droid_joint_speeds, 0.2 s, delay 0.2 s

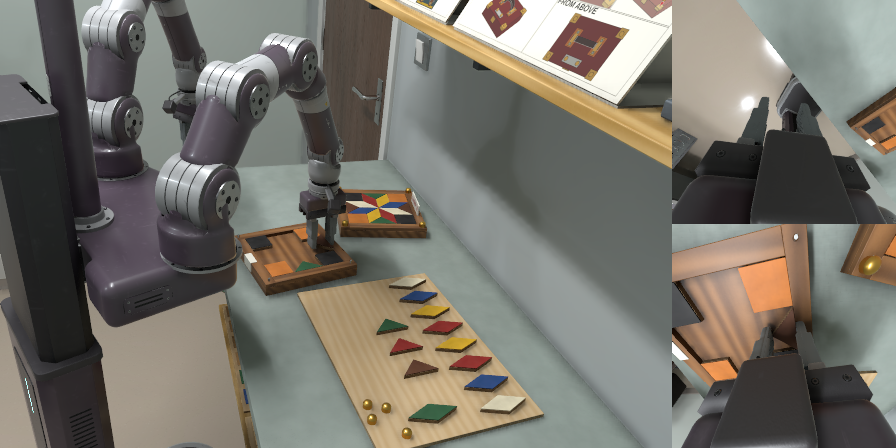R joints -25 36 34 79 -1 29 -53, 444 -11 43, 1 0 -100, 98 -19 1, 34. L joints 35 16 16 119 1 28 -18, 325 370 159, 1 0 -100, 30 -95 1, 42. Torso joints 773. Base. Camera -314 -972 756, 56 67 -48, 79 -61 6

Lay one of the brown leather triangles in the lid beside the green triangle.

[-0.01, 0.00, 0.00, 0.00, 0.00, 0.01, 0.01, 0.48, 0.00, 0.00, 0.00, 0.00, 0.00, 0.00, 0.00, 0.55, 0.000, 0.000, 0.000, 0.00]
